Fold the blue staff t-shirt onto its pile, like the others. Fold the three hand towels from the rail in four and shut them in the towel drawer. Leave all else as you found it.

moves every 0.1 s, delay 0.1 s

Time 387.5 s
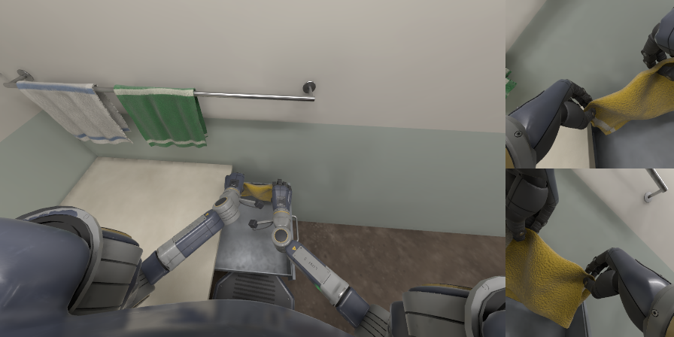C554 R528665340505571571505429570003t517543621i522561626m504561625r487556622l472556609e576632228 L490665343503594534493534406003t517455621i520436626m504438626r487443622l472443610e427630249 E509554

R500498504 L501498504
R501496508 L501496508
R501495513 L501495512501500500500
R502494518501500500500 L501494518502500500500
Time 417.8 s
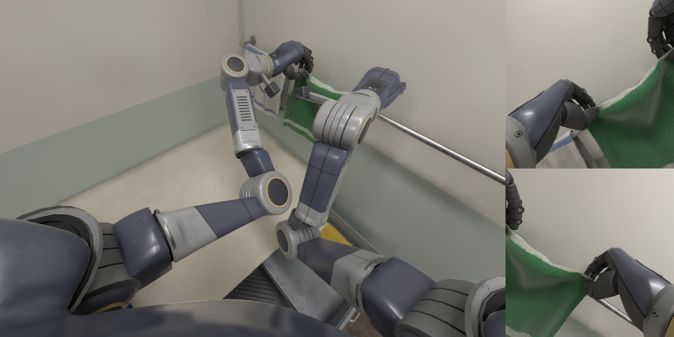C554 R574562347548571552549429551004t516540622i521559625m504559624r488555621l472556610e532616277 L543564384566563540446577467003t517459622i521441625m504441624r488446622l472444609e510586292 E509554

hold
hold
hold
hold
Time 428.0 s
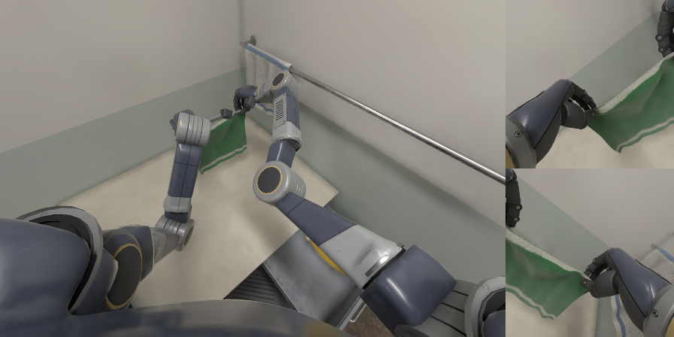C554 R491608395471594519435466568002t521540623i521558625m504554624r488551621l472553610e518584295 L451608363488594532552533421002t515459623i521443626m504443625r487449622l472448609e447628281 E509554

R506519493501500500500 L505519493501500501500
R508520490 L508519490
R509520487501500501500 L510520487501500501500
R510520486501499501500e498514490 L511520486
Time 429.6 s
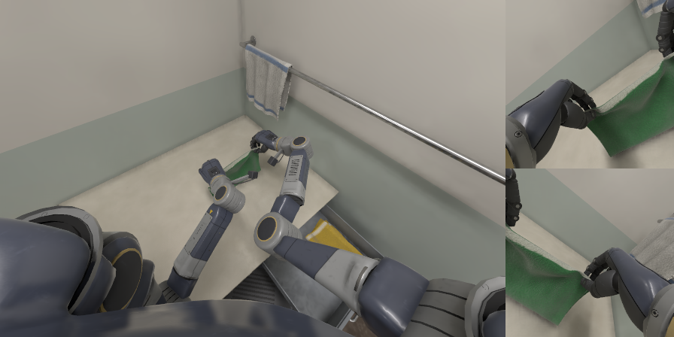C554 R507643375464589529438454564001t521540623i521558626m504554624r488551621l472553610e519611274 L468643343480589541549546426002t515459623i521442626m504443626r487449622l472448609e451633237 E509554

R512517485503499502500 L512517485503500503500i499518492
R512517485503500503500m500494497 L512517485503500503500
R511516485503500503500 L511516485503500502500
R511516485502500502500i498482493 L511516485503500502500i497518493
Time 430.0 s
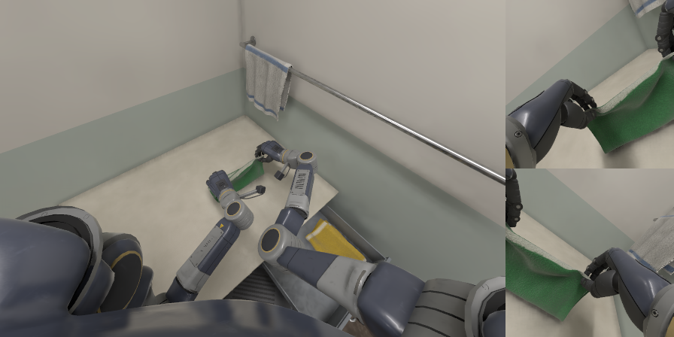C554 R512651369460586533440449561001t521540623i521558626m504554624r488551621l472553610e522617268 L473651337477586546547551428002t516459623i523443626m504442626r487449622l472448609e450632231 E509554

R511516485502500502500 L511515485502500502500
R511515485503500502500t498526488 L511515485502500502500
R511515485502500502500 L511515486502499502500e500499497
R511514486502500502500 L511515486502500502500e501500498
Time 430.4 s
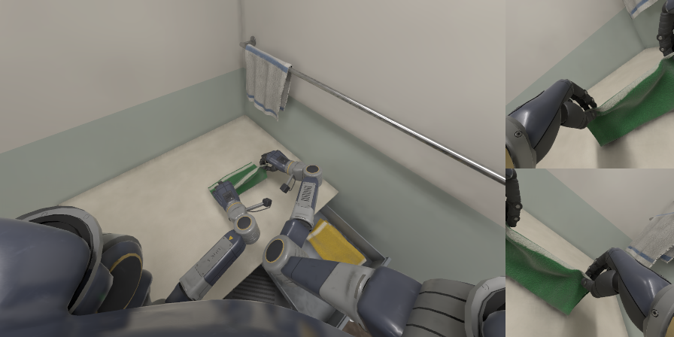C554 R517658363458583536441445559001t520541623i518559626m504554624r488551621l472553610e525621263 L478658331474584549545555430002t516459623i523443626m504442626r487449622l472448609e449631229 E509554

R511514486502500502500e504506492 L511515486502500502500
R511515485502500501500e504505492 L512515485502500502500
R511514485502500501500 L510514485502500502500
R511514485502500502500 L511514485502500501500
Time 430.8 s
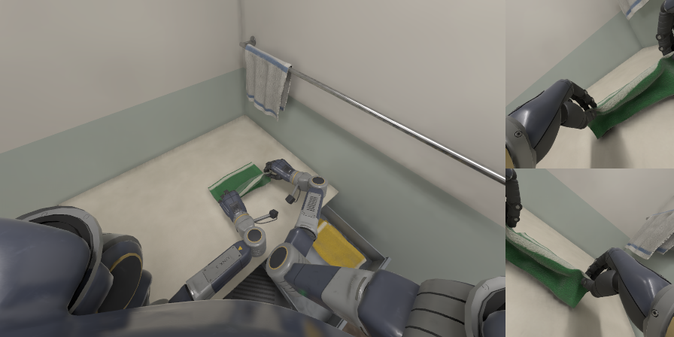C554 R522664357456581538443442557001t520541623i518559626m504554624r488551621l472553610e527624259 L482664325471581551543559432002t516459623i523443626m504442626r487449622l472448609e448631230 E509554

R511514485502500502500 L511514485502500501500
R511513486502500502500 L511513486502500502500
R511513486502500502500 L511513486502500502500
R511512486502500501500 L511513486
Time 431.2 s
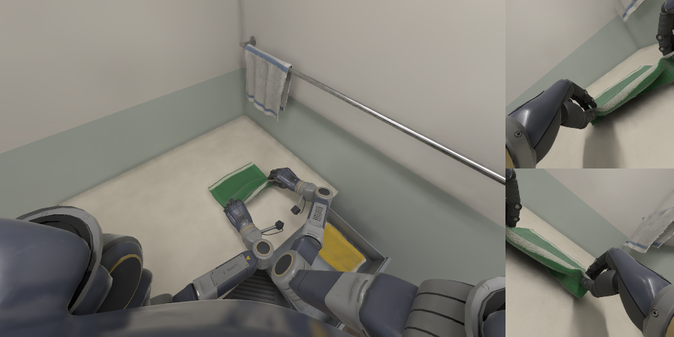C554 R527670351454578541445438556001t520541623i518559626m504554624r488551621l472553610e531627255 L487670319470578554542562434002t516459623i523443626m504442626r487449622l472448609e447632234 E509554

R509510487502499501500 L509510488501500501500
R507508490 L507507490501500501500
R505505493500500501500 L505505493
R503503495 L503503496500500500500r500501500
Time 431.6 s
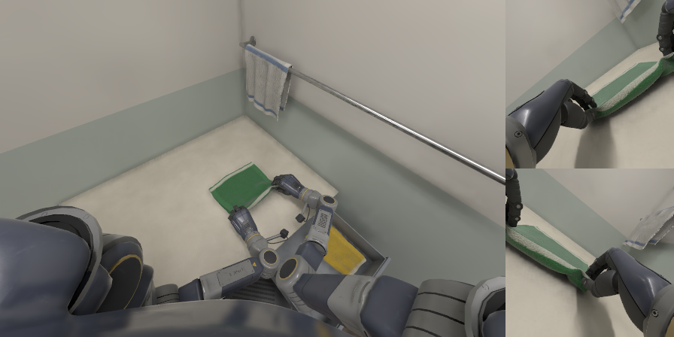C554 R530674347452577542445436554001t520541623i518559626m504554624r488551621l472553610e533628253 L491674315469577555541563435002t516459623i523443626m504442626r487449622l472448609e447633239 E509554

L501501498
hold
R499499499501500500500
hold
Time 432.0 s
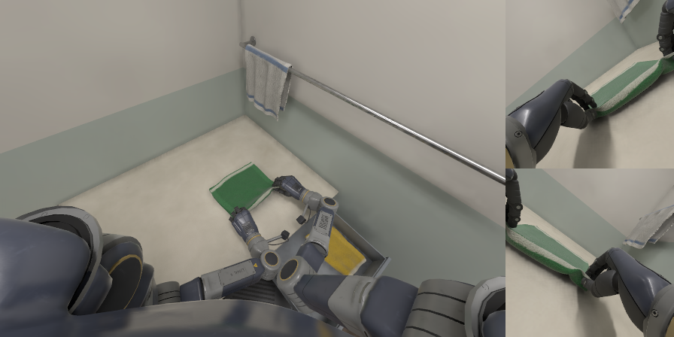C554 R530674346452577543445436554001t520541623i518559626m504554624r488551621l472553610e533628253 L491674315469577555541563435002t516459623i523443626m504442626r487450622l472448609e448633240 E509554

hold
L500499499501500500500
hold
R499500500
hold
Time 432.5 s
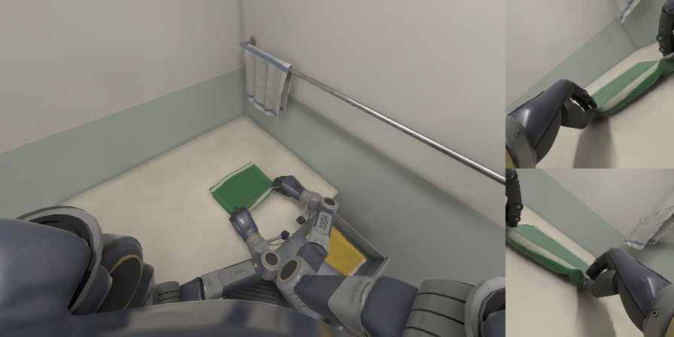C554 R530675346452577543445436554001t520541623i518559626m504554624r488551621l472553610e533628253 L491674315469577556541564435002t516459623i523443626m504442626r487450622l472448609e448633240 E509554

R499499500
hold
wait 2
Rt499523489i502482493 Lt503476489i497517493l500499500
R501499498t497511495i502489496m500499499r500504501l500504500 L500499498t501487495i497509496m500505498r500496500l500496500
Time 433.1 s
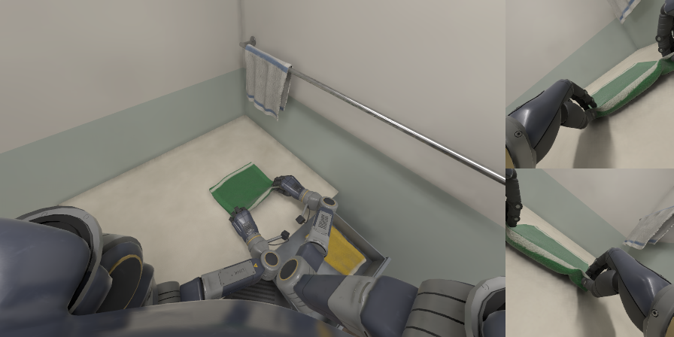C554 R530674347452577543445436554001t520541623i518560626m504554624r488551621l472553610e533628253 L491674315469577556541564435002t516459623i523443626m504442626r487450622l472448609e448633240 E509554

R501499497t495498500i502497499m500504501r500508500l500505500 L501499497t500502500i498501498m500500499r500493500l500494500
R501499497t494493501i501501499m500505501l500508500 Lt500506501i499499499m500498499r501493499l500492500
R501498498t493490501i501503499m500507500r500508500 L501499498t500510501i499496499m500495499r501493499
R501498498l500506500 L501498498t500508501m500496500r500495500l500494500
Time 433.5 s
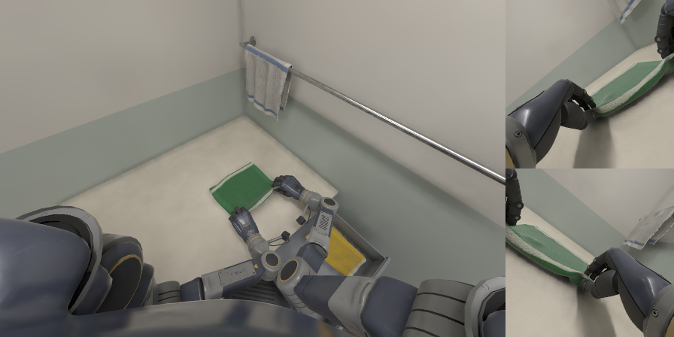C554 R531674346452577543445436554009t517535624i521560625m504559625r488558621l472560610e533629252 L491674314469577556541564435008t515464624i521441625m504441625r488443621l472441609e448633240 E509554

R502497497t498493500i500505500m500505500r500506500l500506500 L502497497t500507500i500494500m500495500r500493500l500493500
R503496495t500496500r500505500l500506500 L503497495
R503496494t501497500i500504500m500503500r500505500l500505500 L504496494t500503499i500496500m500496500r500495500l500495500
R503496494t501497500i500504500m500504500r500504500l500505500 L503496494t500503500i500497500m500496500r500496500l500496500
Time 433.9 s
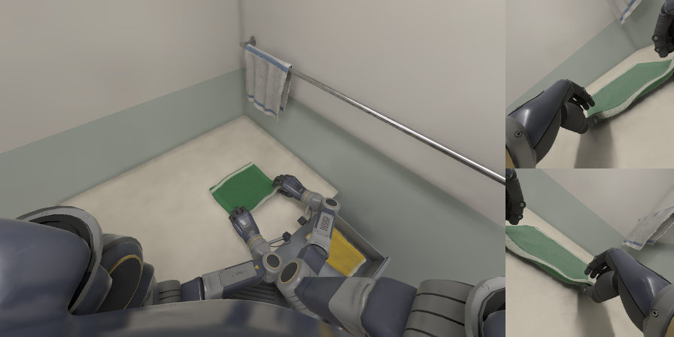C554 R532673345452577543445436554023t514528624i521565625m504565625r488566622l472567610e534629251 L493673312469577556541564435022t515472624i521435625m504435625r488435621l472433609e448634241 E509554

R503496494t501497500i500504500m500504500r500504500 L503496495t500504500i500496500m500496500r500496500l500496500
R503496495l500503500 L503496495r500497500l501497500
R502495497499501500500 L502495496499501500500
R501495498499501499500t500498500i500501500m500501500r500501500l500502500e496499499 L499495497498502499500t500502500i500498500m500498500r500498500l500498500
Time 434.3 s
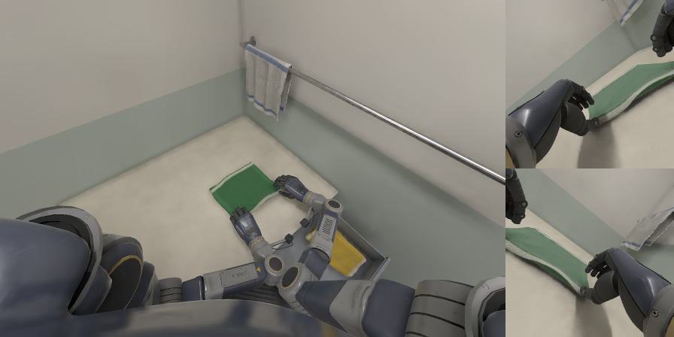C554 R533671343452577543445436554030t515525624i521569625m504569625r488570622l472572610e534630248 L494671311469577556541564435030t515475624i521431625m504431625r488431621l473429609e447634242 E509554

R499492499498502498500m500501500r500501500 L497493496497504498500
R498488499496503498500t500497500i500503500m500503500r500502500l500502500 L494489495497506498500t500503500i500498500m500498500r500497500l500497500
R499484499495504497500r500502500 L491485494496509498500t500502500e490486455
R499483500494505496500t500497500i500503500m500503500r500503500l500503500 L490483494494511497500t500503500i500497500m500497500r500497500l500497500
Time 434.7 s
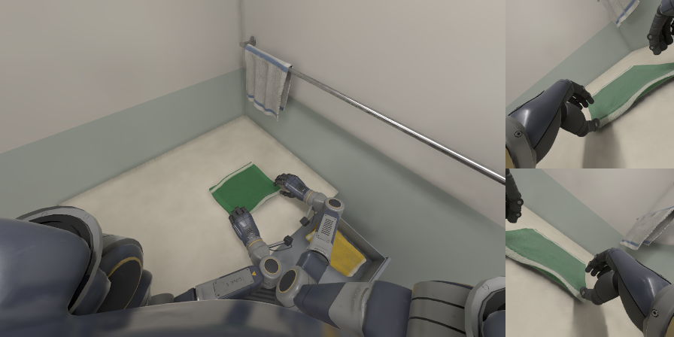C554 R533668343456580541446440559034t515522624i521571625m504571625r487572622l472574610e531629246 L493668309475581554538559429034t515478624i521429625m504429625r488428621l472426609e444630226 E509554

R498482500494506496500 L490483494494512497500
R499483500494506496500t500497500i500503500m500503500r500503500l500503500 L491484495494512497500t500503500i500497500m500497500r500497500l500497500
R500486500494506496500 L492486496494511496500
R499488500494506496500t500497500i500503500m500503500r500503500l500503500 L494487497494511496500t500503500i500497500m500497500r500498500l500497500
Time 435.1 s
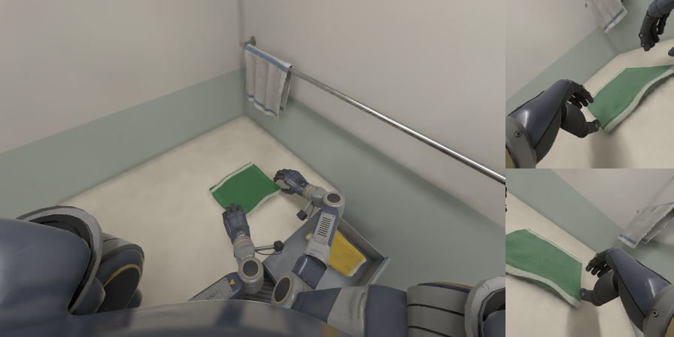C554 R533660343465586536448450569040t515519624i521575625m504575625r487575622l472577610e528628243 L489661307488587548526549417040t515481624i521425625m504425625r488425621l472423609e437622213 E509554

R499489500494506496500 L496488499494511497500i500498500
R499490499494507496500t500498500m500502500r500502500 L497489500494511498500t500502500i500498500r500498500l500498500
R497491498494510497500 L496491504494510498500
R496492498495512498500t500498500i499502500m500501500r500502500l501502500 L493491508495509499500t500502500i500498500m500498500r500498500l500498500
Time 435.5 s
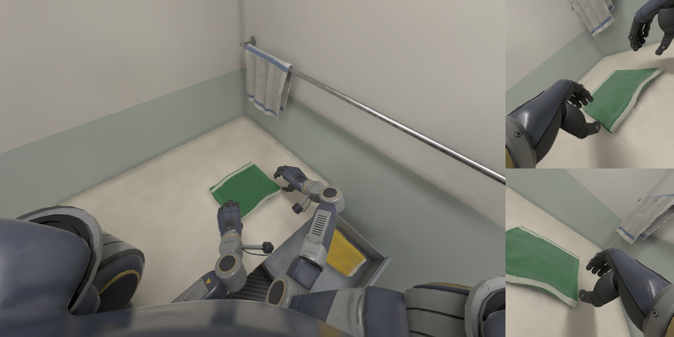C554 R533656343474591531453460579045t515517624i522577625m504577625r487578622l472579610e523626242 L488656307500591540513540409045t515483624i521423625m504423625r488423621l472420609e433617208 E509554

R495493497495513499500e475486492 L490491512495509499500
R494494495495513499500t500498500i500502500m500502500r500502500l500502500e473483492 L488492515495509499500t500502500i500498500r500498500
R492495495495513499500 L486493517495509499500l500499500
R493495495496512498500 L487494517496509500500
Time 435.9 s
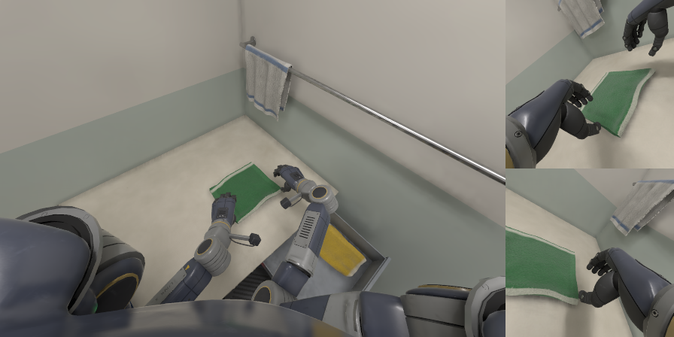C554 R531654341481594528470467589049t514515624i521579625m504579625r487580622l473582610e512619238 L483653313506594532501532405049t514485624i521421625m504421625r488421621l472419610e431618210 E509554

R496497496497507499500 L493496510498506500500e503505504
R499499498 Le513501494
R501499499500500500500 Le517499490
Le518498491
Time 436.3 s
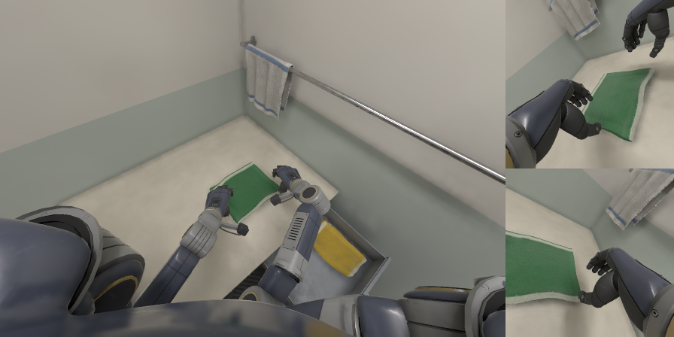C554 R529653340485595526478471593050t514515624i521579625m504580625r487580622l472582610e508616237 L481651316509595529494530405050t514485624i521421625m504421625r488420621l472418610e435618209 E509554

Le517498492
Re507505496
Re517513491
Re523517490
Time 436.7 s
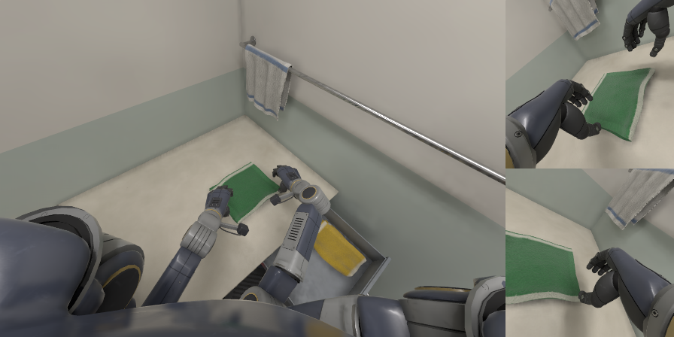C554 R529653340485595526477471593050t514515624i521579625m504580625r487580622l472582610e512619235 L480651316509595529494530405050t514485624i521421625m504421625r488420621l472418610e439618207 E509554

Re524517490
Rt501499500i500501500m500501500r500501500l500501500e524515491 L500499500t501501500i500499500m500499500r500499500l500499500
R497499498499504500500e506504493 L495499506498503500500
R494499496496510499500e482489494 L489498513496507500500t500501500
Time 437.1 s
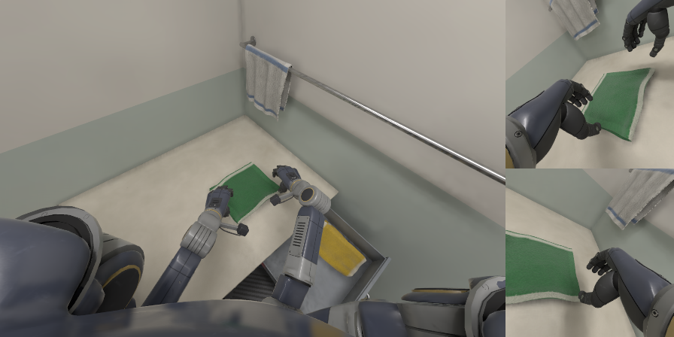C554 R529653340485595526478471593051t515514624i521580625m504580625r487580622l472582610e519624232 L480652317509595528494529405051t515486624i521420625m504421625r488420621l472417610e438619208 E509554

R492499495495513499500t500499500e471480495 L488498518495510500500
R491499494496512500500e470477495 L489499519496512500500
R491500494497512500500 L492500520497513501500
R492500494497513500500 L495501522497514502500
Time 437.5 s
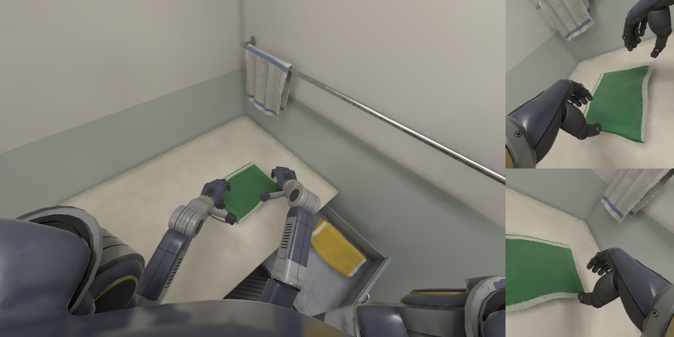C554 R526652338490597523496477597052t515514624i521580625m504581625r487581622l472583610e507614229 L475651325513597520478523405052t515486624i521420625m504420625r488419621l472417610e437625220 E509554

R491501494496512501500 L497501524497514501500
R491501494496512501500 L498502526497513501500
R491501494497512501500 L499502527497513502500
R490502494496512500500 L500502526497514502500
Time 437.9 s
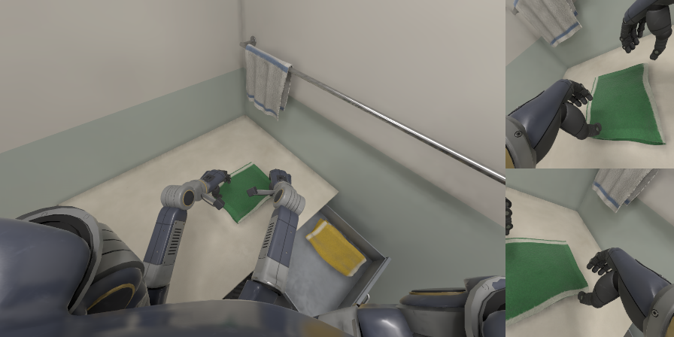C554 R522653336493598519515482597052t515513624i521580625m504581625r487581622l472583610e495600229 L474652336514598512458517411052t515486624i521420625m504420625r488419621l472417610e447633238 E509554

R490502494496512500500 L502503525497514501500
R490502494497513500500 L503504524497513501500
R490503494497513501500 L504504522497513502500
R490504495496512501500e486451520 L504504520497513502500
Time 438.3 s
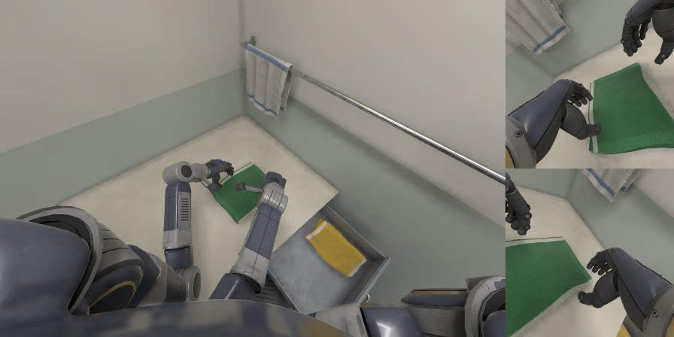C554 R517654333495599515534488593052t515513624i521580625m504581625r487581622l472583610e485579233 L474654347515599504440512421052t515486624i521420625m504420625r488419621l472417610e461634257 E509554

R490505497497512501500e493466519 L505505517498513502500
R489507498498512501500e498488507 L506507516499513502500e506493529
R489509498498512501500e502512495 L508510515499513502500
R489512499498513501500e506529492 L509512515499513502500
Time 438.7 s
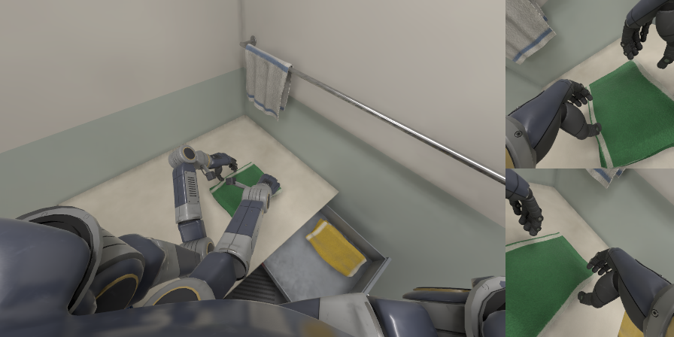C554 R512657332495599511550493586052t515513624i521580625m504581625r487581622l472583610e483573236 L477657355512599498425508434052t515486624i521420625m504420625r488419621l472417610e465631271 E509554

R490513500499513501500e507529494 L509511513499511502500
R491511500499511501500 L508509511499509502500
R494507500499508501500 L506507507499507501500
R497504499500505501500 L504504504500504501500
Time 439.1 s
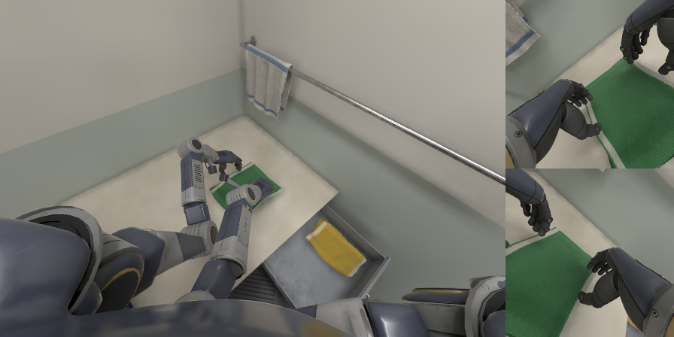C554 R507663332496599510565495576052t515513624i521580625m504581625r487581622l472583610e486583235 L480662360509599494415505448052t515486624i521420625m504420625r488419621l472417610e466627280 E509554

R499502499 L503502501500502500500
hold
hold
hold
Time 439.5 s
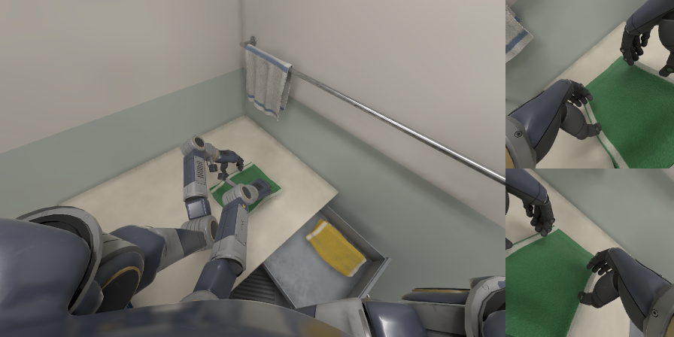C554 R506664333496599510567495574052t515513624i521580625m504581625r487581622l472583610e486584235 L481664361509599493414504450052t515486624i521420625m504420625r488419621l472417610e466627281 E509554

hold
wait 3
R504505498500499500500 L502504499500499501500
R506510497 L503510500500498501500
R507512497500498500500 L504512499500498500500
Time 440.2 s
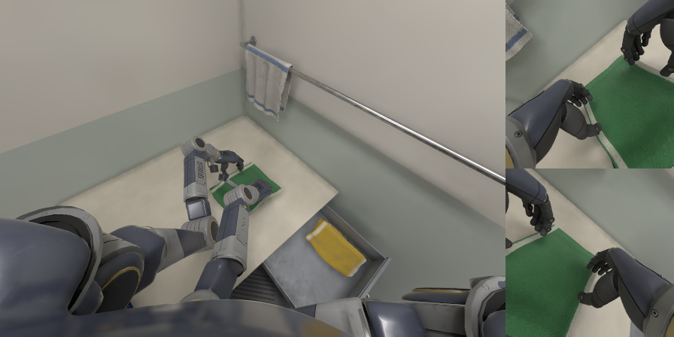C554 R508666332496599510566495575052t515513624i521580625m504581625r487581622l472583610e487585235 L481666361508599493414504449052t515486624i521420625m504420625r488419621l472417610e466627280 E509554

R506512498500497500500 L504511499501498500500
R506512498500498500500 L504511500501498500500
R505511498500498500500 L503512500500498500500
R504512498e501503505 L502512499
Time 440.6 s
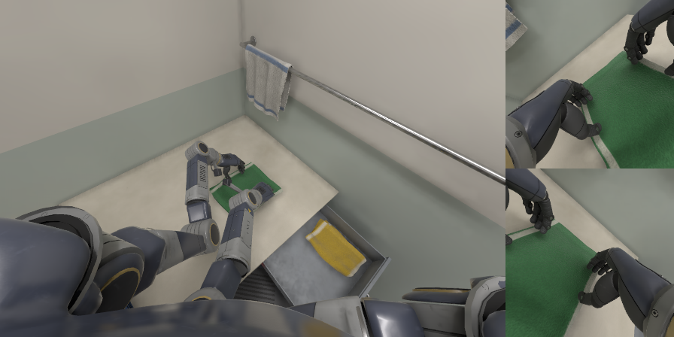C554 R510671332495599510563495577052t515513624i521580625m504581625r487581622l472583610e488588236 L482671362509599494416504446052t515486624i521420625m504420625r488419621l472417610e466628279 E509554

R502512499e502505505 L501511498
R500511499e504509503 L501511499
R501511499 L500511499
R501508499 L500508499
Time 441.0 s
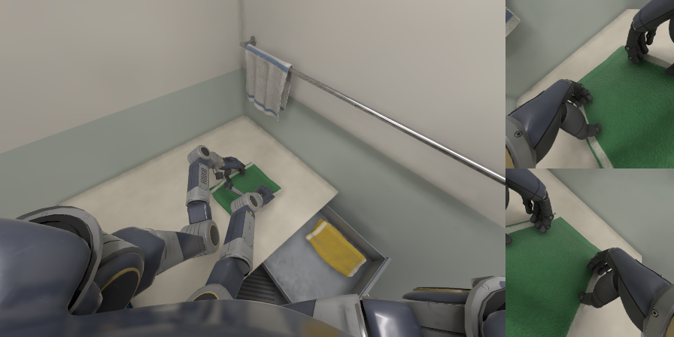C554 R510677332496599510563495577052t515513624i521580625m504581625r487581622l472583610e489591236 L482677362509599494416504446052t515486624i521420625m504420625r488419621l472417610e466628278 E509554

R501504499 L501504499
R501504499 L501503499
R500504499 L501504499m501499500
hold
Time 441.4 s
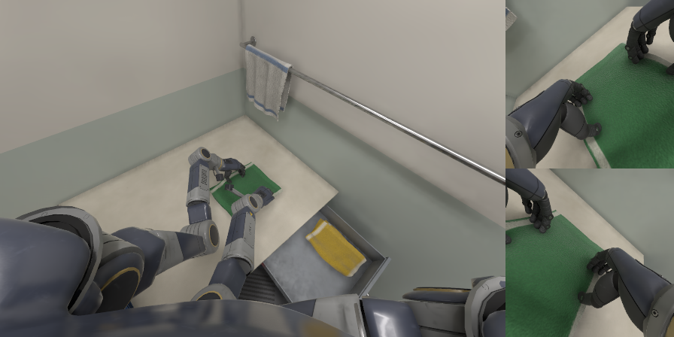C554 R510678332495599510563495577052t515513624i521580625m504580625r487581622l472583610e490592237 L482678362509599494416504446052t515487624i521420625m504420625r488419621l472417610e466628279 E509554

hold
Rr500497500l500498500 Lr500503500l500503500
R501503499t500508500i500496500m500498500r500494500l500494500 Lt500492500i500504500m500502500r500506500l500506500
Rt501517498i500492499m500496499 Lt501483498i500509499m500504500
Rt501523496i499489499m500494499r500496500 Lt501477496i499512499m500505499
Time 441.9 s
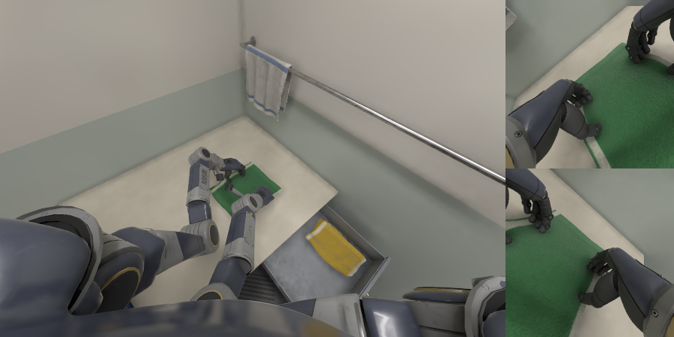C554 R510678332495599510563496577043t515519624i521576625m504578625r487577622l472578610e490592238 L482678362509599494416504446043t515481624i521424625m504422625r488424621l472422610e466628279 E509554

Rt501521495i499489498m500493499r500496500l500496500 Lt501479495i499512498m500507499r500504500l500504500
Rt501510498i500492499m500493500r500494500l500495500 Lt500490498i500507499m500506500r500506500l500506500
Rt500500501i500496500r500494500l500494500 Lt500500501i500503500m500505501r500507500l500507500
Rt499495502r500494500l500495500 Lt499505503r500506500
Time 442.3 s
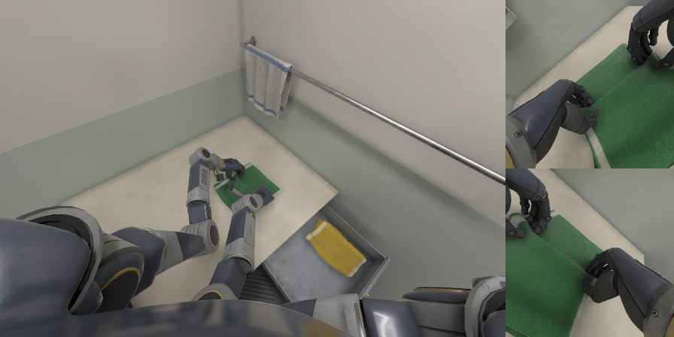C554 R510679332495599510563495577019t516536621i521568624m504571624r487570622l472572610e490592237 L483678362509599494416504446018t516464621i521433624m505429624r488430621l472429610e466628278 E509554

R500502498t499495502i500499501m500498501r500495500l500495500 Lt499506503i500500501r500505500l501504500
Rt499495502i500500501r500497500l500498500 Lt499505502r500503500l501502500
Rt499493502i500502501m500501501r500502500l500502500 Lt500508501i500497500m500499500r500498500l500498500
Rt499489502i500505501m500503501r500506500l500506500 Lt500511502i500495501m499497501r500494500l500493500
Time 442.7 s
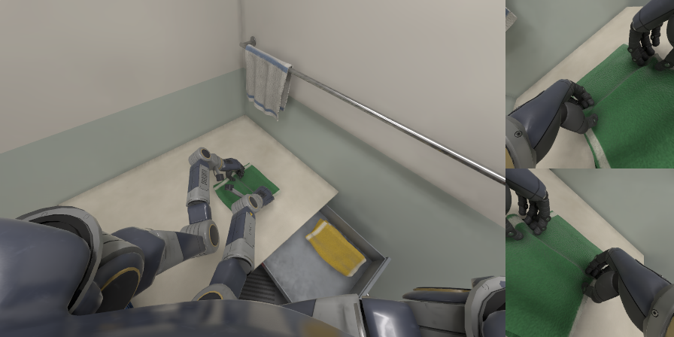C554 R510678332496599510563495577022t516531623i521567625m504570625r487567622l472569610e490593237 L483678362509599494416505446023t515469623i521433625m505430624r488433621l473431610e466628279 E509554

Rt499489501i500506500r500506500l500507499 Lt500511501i500494501m499496501r500494500l500493500
Rt499489501i500505500m500503500r500505500 Lt499510501i500495501r500494500
Rt500490501i500504500m500503500r501504500 Lt499509500i501496500
Rt500491501i500503500 Lt499508501m500498501r500497500
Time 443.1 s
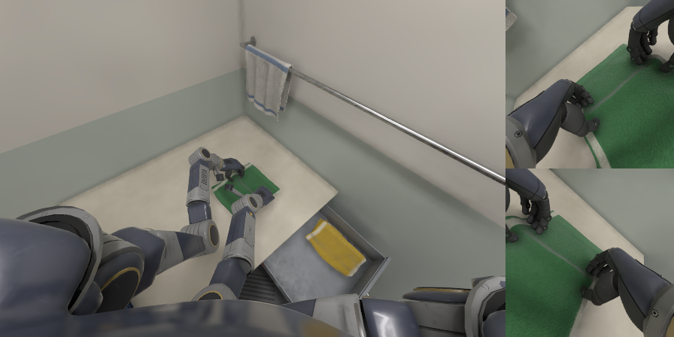C554 R510678332496599510563495577034t515524624i521572625m504572625r487574622l472575609e490592237 L483678362509599494416504446035t515477624i521428625m504427625r488426621l473425610e466628279 E509554

Rm500502501
Rt500502500i500499500m500500501r500494500l500495500 Lt500497500i500502500m500501500r500506500l500505500
Rt500513498i500493499m500497500 Lt501486498i499507499m500503499
Rt501524495i500488498m500494499 Lt502476494i499512497m500506498r500506500
Rt502527492i500486497m500493498r500497500 Lt502476493i499513497m500507498r500504500l500502500
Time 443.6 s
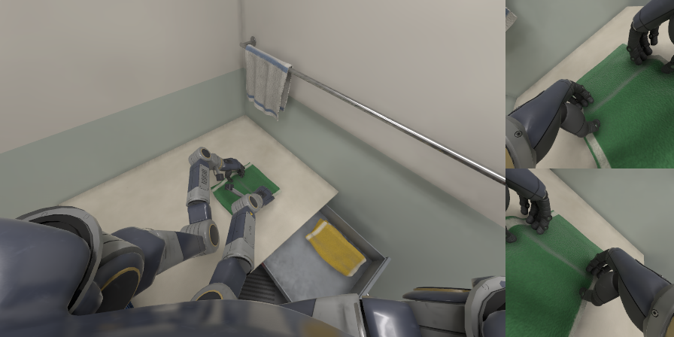C554 R510678332495599510563495577028t516528623i521570625m504572625r488570622l472571609e490592237 L483678362509599494416504446028t516472623i521431625m504429625r488430621l473429610e466628279 E509554

Rt502520493i500488497m500493498r500496500l500497500 Lt501482494i500511498m500507499r500504500l500503500
Rt501509497i500492498m500494499r500495500l500495500 Lt500491498i500507499r500504500l500504500
Rt500502500i499495499m500497500 Lt500495499i500506499r500504500l500504500
Rt500501500m500497500r500496500l501497500 Lt500497500i500505499m500504500r500504500l500504500
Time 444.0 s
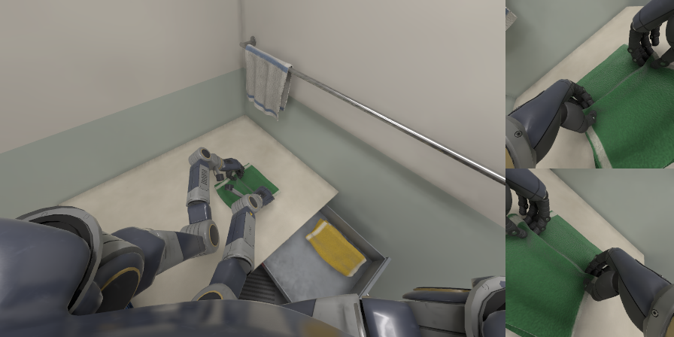C554 R510679332495599510563495577011t517540620i521565624m504567624r488566622l472567609e490593237 L483678362509599494416504446012t517461621i521436624m504433624r488434621l472433610e466628279 E509554

Rl501498500 Lt499498500r500504500l500503500
Rt500504499i500494499m500497500l500498500 Lt499496499i500506499m500504500l500503500
Rt501512496i500489498m500495499 Lt500490496i500508498m500506499r500503500
Rt501516494i500488497m500494499r500498500 Lt500486494i500510497m500507498
Rt501517493i499487496m500493498r500497500l500499500 Lt501481492i499512496m500508497l500501500
